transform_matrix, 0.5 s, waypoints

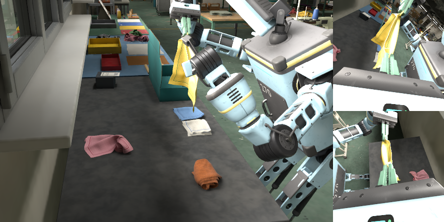R 485 -19 475, 7 71 -70, 99 3 13, 3. L 488 158 395, -14 -94 -32, -95 3 33, 2. Base. Camera 792 1245 710, -17 -90 -40, -98 18 2
right matrix: -0.111 0.991 0.069 0.485 0.705 0.029 0.709 -0.019 0.701 0.128 -0.702 0.475; gripper: 0.003
left matrix: 0.296 -0.945 -0.137 0.488 -0.347 0.027 -0.937 0.158 0.890 0.325 -0.320 0.395; gripper: 0.002
base: 0.000 0.000 0.000

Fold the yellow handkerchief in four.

right matrix: -0.120 0.989 0.090 0.539 0.686 0.017 0.728 -0.020 0.718 0.149 -0.680 0.411; gripper: 0.004
left matrix: 0.062 -0.998 -0.032 0.540 -0.510 -0.004 -0.860 0.166 0.858 0.070 -0.509 0.370; gripper: 0.003
